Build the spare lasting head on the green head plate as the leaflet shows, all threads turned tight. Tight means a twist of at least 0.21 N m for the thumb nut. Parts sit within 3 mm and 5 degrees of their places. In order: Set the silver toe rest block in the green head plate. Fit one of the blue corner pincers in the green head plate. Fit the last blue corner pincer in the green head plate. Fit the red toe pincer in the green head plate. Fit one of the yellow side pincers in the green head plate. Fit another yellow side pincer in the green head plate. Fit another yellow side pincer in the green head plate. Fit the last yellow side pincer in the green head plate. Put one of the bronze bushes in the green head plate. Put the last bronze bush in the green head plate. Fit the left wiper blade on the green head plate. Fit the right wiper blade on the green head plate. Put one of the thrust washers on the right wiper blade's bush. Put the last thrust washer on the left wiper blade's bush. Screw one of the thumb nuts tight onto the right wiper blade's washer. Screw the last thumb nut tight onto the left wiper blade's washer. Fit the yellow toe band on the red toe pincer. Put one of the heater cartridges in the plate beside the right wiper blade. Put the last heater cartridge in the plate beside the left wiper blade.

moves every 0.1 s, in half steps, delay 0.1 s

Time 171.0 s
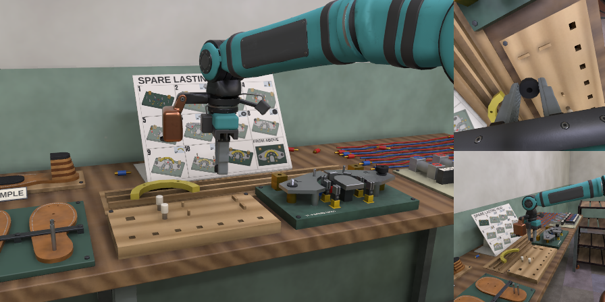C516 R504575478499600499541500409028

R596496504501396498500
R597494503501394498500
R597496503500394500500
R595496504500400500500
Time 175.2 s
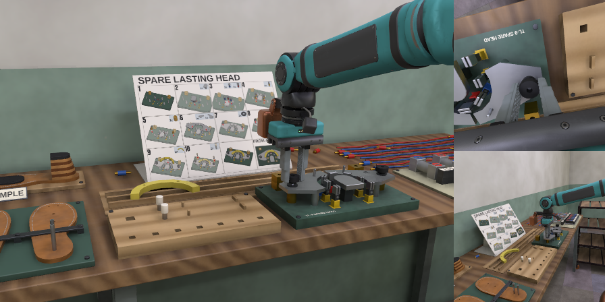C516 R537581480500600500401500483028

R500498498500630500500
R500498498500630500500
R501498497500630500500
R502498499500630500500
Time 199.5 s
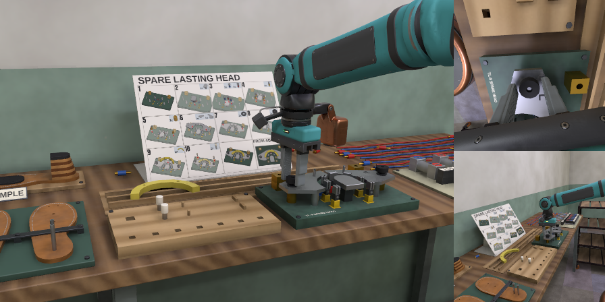C516 R537582480501600500432501573038

R501496499501370501500
R502498499500370500500
R501498497500370500500
R502498498500370500500
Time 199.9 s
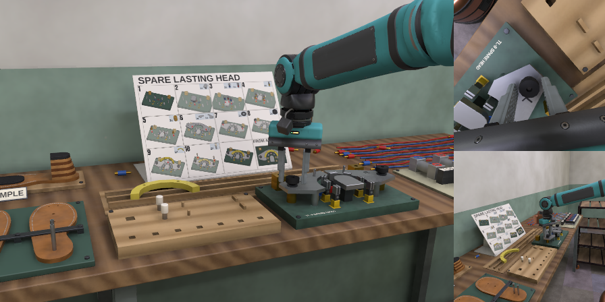C516 R537582480500600500401500488038

R502496496500372502500
R502496499500372502500
R501496498500370500500
R501498498500370500500
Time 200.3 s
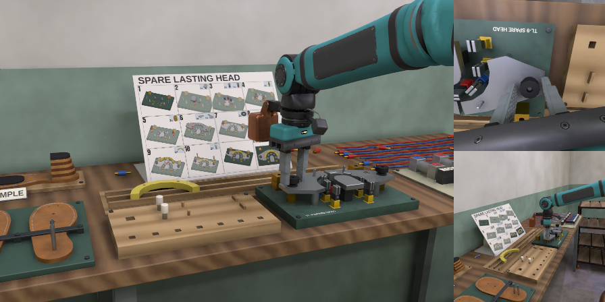C516 R537582480500600500442500418038

R500498497500370500500
R501498497498370501500
R501496497501370502500
R502498498500376502500
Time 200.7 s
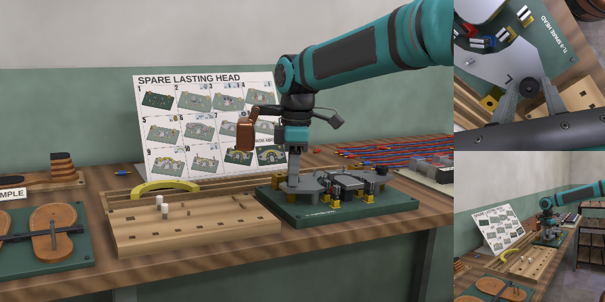C516 R537582480500600500512500401038

R502496498500404500500
R501498498500438500500
R501498498500470500500
hold
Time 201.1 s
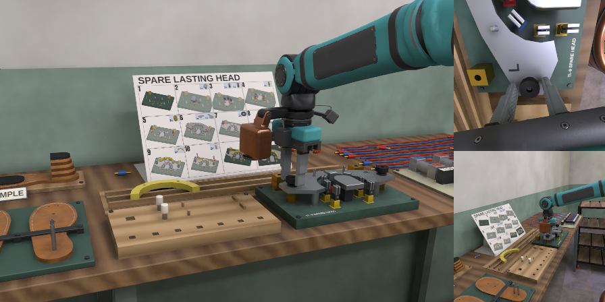C516 R537582480499600500556500417038

hold
R501496498500502500462
hold
hold
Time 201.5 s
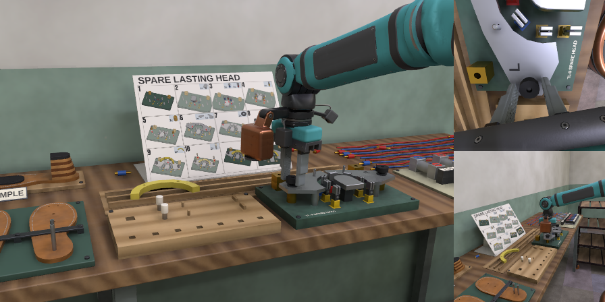C516 R537582480500600500556500417027

R501498498500500500500
R501498498500508500500
R501498498500546500500
R501498498500590500500
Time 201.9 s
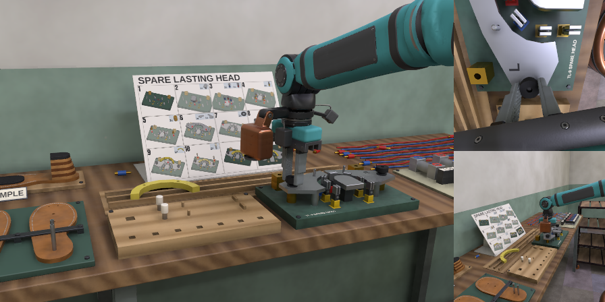C516 R537582480499600500549500413027

R501498498500620500500
R501498498500628500500
R500498498500630500500
R502498498500630500500
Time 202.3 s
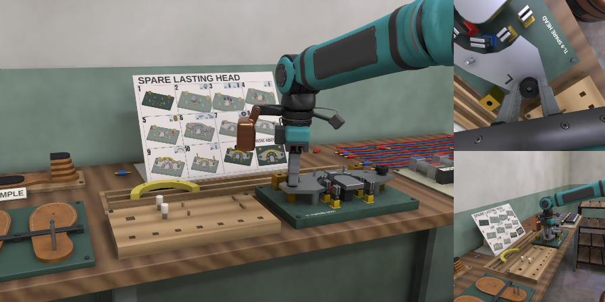C516 R537582480500600500462500408027

R501498498500630500500
R502498499500630500500
R502498499500630500500
R501498498500630500500
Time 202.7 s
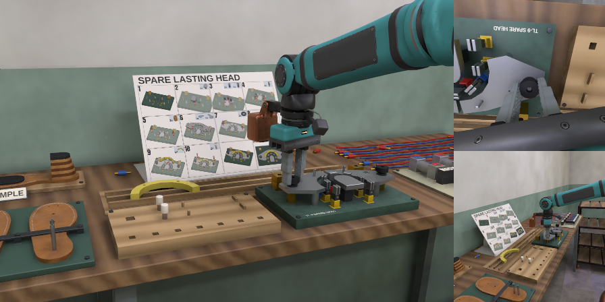C516 R537582480500600501410500457027

R501498498500628500500
R500498498500626500500
R502498498500614500500
R502498498500602500500
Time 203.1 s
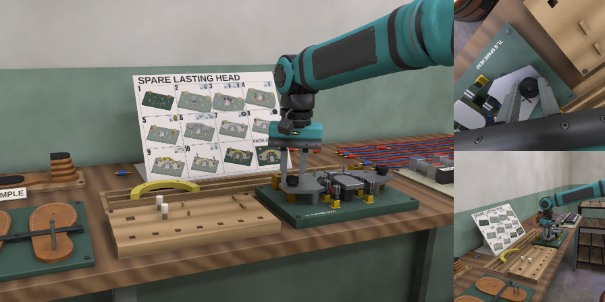C516 R537582480501600500409500542027

R502498499501590502500
R502498499501584502500
R502498499501576502500
R501498499501568501500
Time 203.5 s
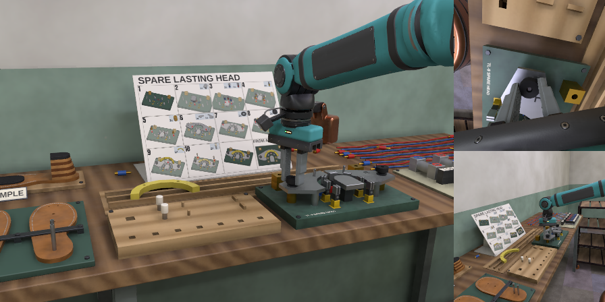C516 R537582480501600500438500579027

R501498498502560501500
R501498498502554501500
R503498499500548500500
R503498499500540500500
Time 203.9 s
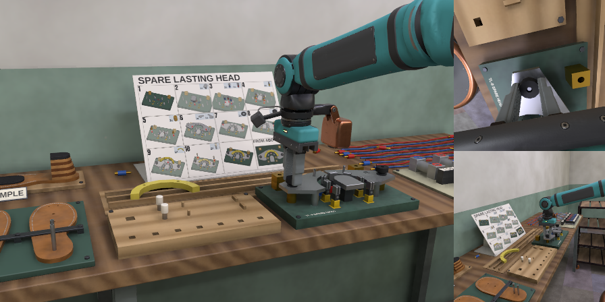C516 R537582480500600500469500595027

R503498499500526500500
hold
R500498498500500500500
hold
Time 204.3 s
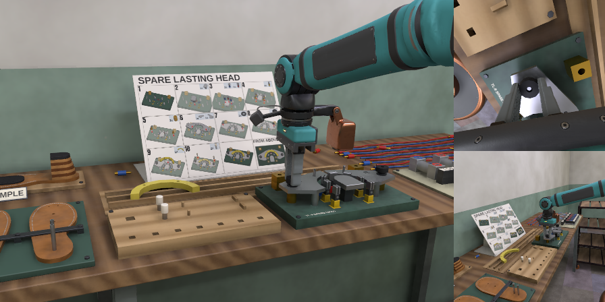C516 R537582480500600500478500598027

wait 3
R502498498500502500500
R500498498500514500500
R500498498502530500500
R500498498502542500500
R500498498500494500500
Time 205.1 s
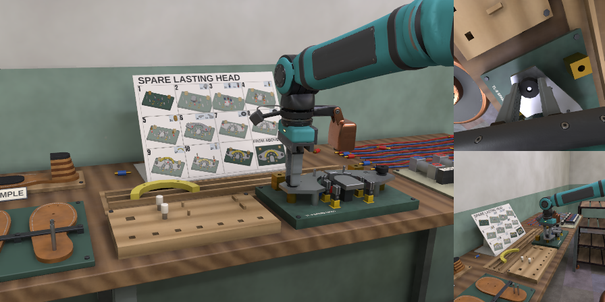C516 R537582480500600500493500600027

hold
hold
hold
hold
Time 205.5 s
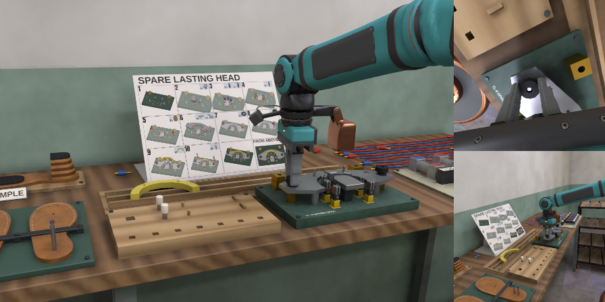C516 R537582480500600500484500599027

R502496498500496500511
hold
hold
hold
R500494498
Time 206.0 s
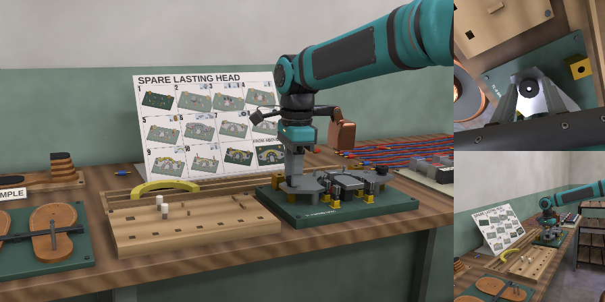C516 R537582480501600499482501598038

R500478498
R494462499
R470446507500496500500
R438444517500494500500
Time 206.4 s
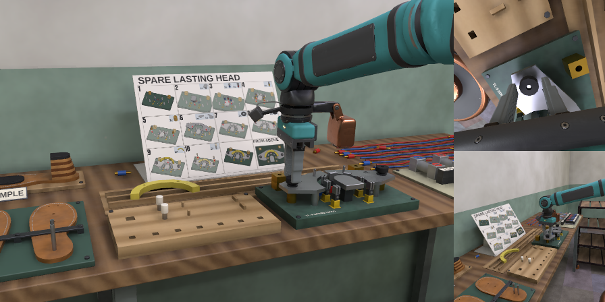C516 R535577481500600500481501598038

R401464528500492500500
R375486534502490500503
R363502538502490502500
R362502538501490502500
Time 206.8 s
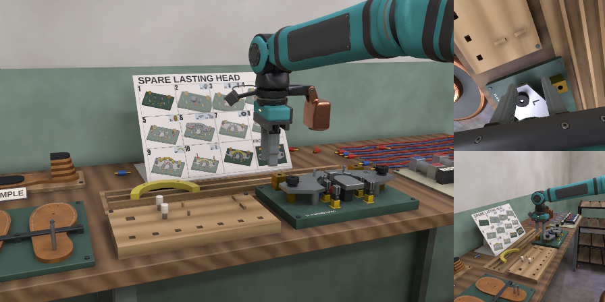C516 R514573487501600500476500597041

R363502538500490502500
R362502538499488502500
R360504539499488502500
R363504538501488502500
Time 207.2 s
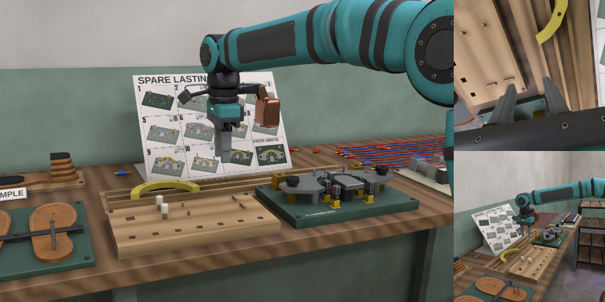C516 R492573494501600500470501595041

R368504537501490503500
R381506533501492503500
R405520527499494502500
R433532517500494500500
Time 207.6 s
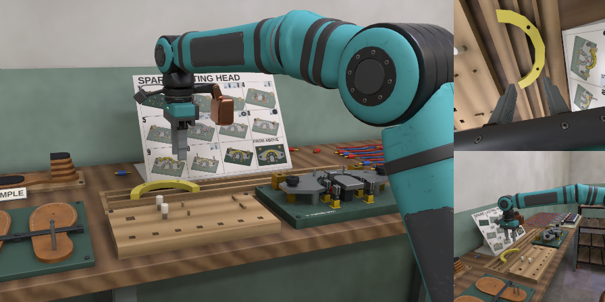C516 R466576501500600500464500593041

R464536510
R486528503
R499514497
R502504496
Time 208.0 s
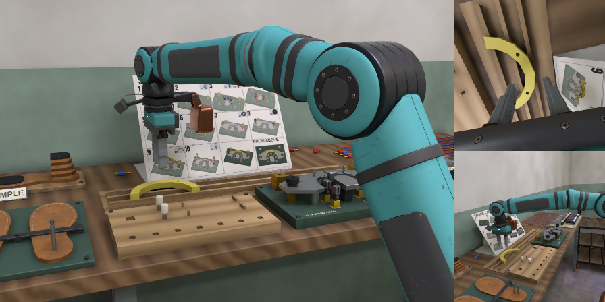C516 R461581503501600500462500592041

hold
hold
R501508498
R501522498501502503500
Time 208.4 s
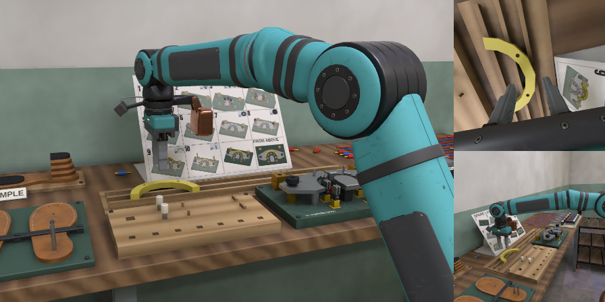C516 R461583502500600500462500592041

R501536498
R501542498
R501536498500502500500
R501526498
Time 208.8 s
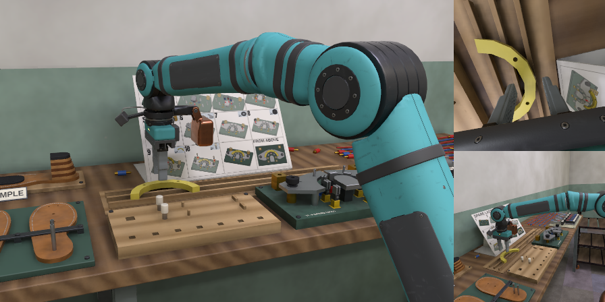C516 R461591503499600500463500593041

R501512496500502500500
R503502497500502500460
hold
hold
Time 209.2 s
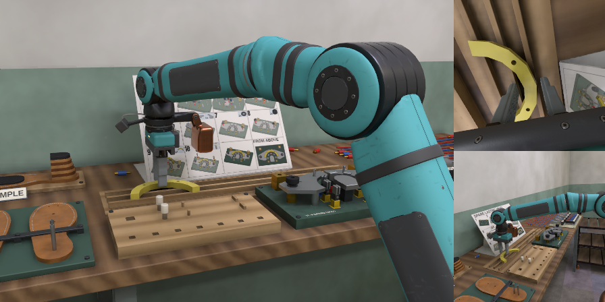C516 R461592502499600500464500593021

R501496498
R501494498
R501482498
R501466498
R501442498
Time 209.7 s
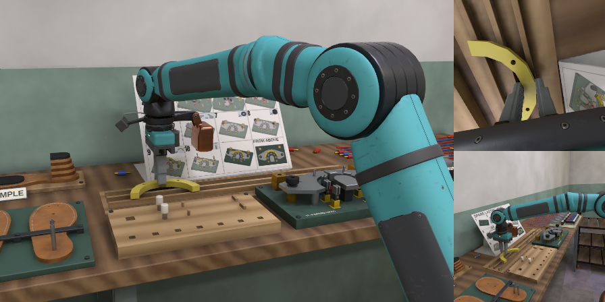C516 R461590503500600500464500593020

R507426498
R537418497
R576424497
R616446499
